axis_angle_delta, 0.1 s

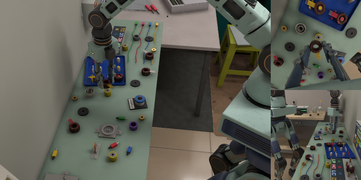R 583 126 96, -1 0 -100, -19 -98 0, 39. Camera -100 834 933, 45 -59 -67, -79 -61 1

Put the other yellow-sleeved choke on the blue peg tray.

position: 1.3 -2.8 0.0; rotation: -0.01 -0.01 -1.00 21.8; gripper: 0.0
